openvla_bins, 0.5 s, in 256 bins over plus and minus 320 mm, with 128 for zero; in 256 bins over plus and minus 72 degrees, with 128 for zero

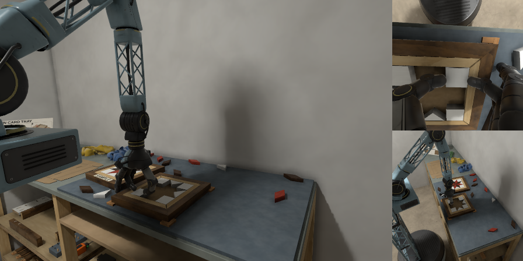R -220 238 863, 2 98 18, -84 -8 53, 43, tips 0 -35 159, 30 94 176, 0 30 161, -30 95 176. Base. Camera 420, -4 -98 -17

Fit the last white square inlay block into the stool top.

127 122 127 128 128 128 65 128 129 128 128 140 120 128 127 128 128 140 120 128 128 128
